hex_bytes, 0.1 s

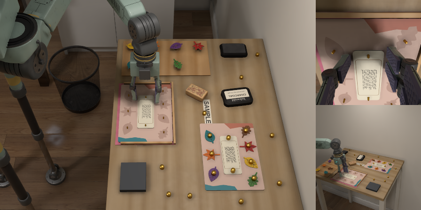R -35 995 814, 0 99 -14, 100 0 0, 56. Base. Camera 1016, 0 79 61, 100 0 0

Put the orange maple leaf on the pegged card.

7FC8007B380280180F773800800800
